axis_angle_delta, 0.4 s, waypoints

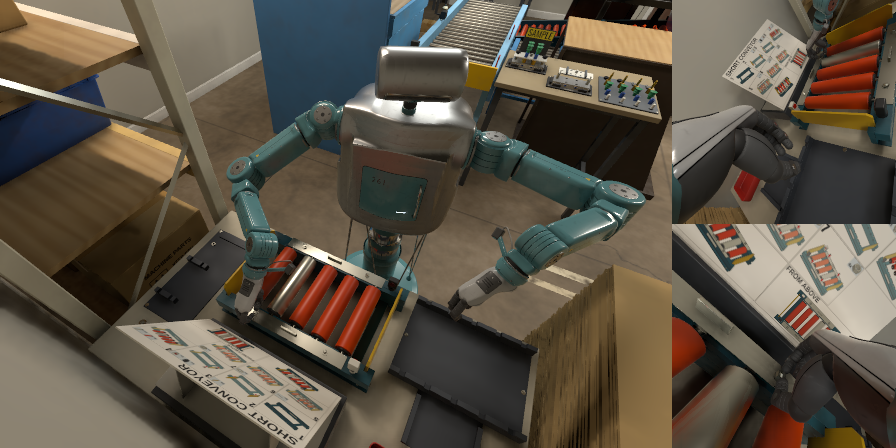R 583 -283 72, 1 -1 -100, 98 -17 1, 2, tips 16 35 106, 18 58 107, 6 44 72. L 479 240 248, 0 -1 -100, -71 70 -1, 20, tips 15 -29 125, 21 -64 125, 4 -64 125. Base. Camera 897 58 941, -62 -20 -76, -31 95 1

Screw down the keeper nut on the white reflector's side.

right position: 0.1 0.1 0.0; gripper: 0.6; thumb: 0.0 -0.3 -0.1; index: 0.1 0.4 -0.1; middle: 0.0 0.0 -0.1
left position: 0.0 0.0 0.0; thumb: 0.0 0.0 0.0; index: 0.0 0.0 0.0; middle: 0.0 0.0 0.0
base: 0.0 0.0 0.0
